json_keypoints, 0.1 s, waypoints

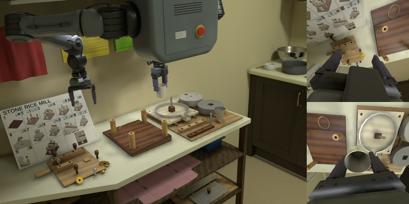R 364 -186 239, 0 0 -100, 23 -97 0, 67. L 385 265 271, 0 0 -100, -48 -88 0, 94. Base. Camera -892 721 776, 77 -52 -37, -58 -81 -6
{"right": {"points": [364.3, -185.4, 359.3, 353.8, -143.6, 239.2, 374.2, -227.8, 239.3]}, "left": {"points": [385.0, 265.1, 391.1, 357.5, 214.7, 271.3, 412.6, 314.5, 270.9]}, "base": [0.0, 0.0, 0.000]}

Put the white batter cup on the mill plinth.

{"right": {"points": [405.4, -92.5, 349.3, 390.1, -54.8, 229.1, 421.8, -130.6, 229.4]}, "left": {"points": [385.3, 265.3, 390.7, 357.8, 215.4, 270.7, 413.7, 314.7, 270.7]}, "base": [-0.5, 0.4, 0.000]}
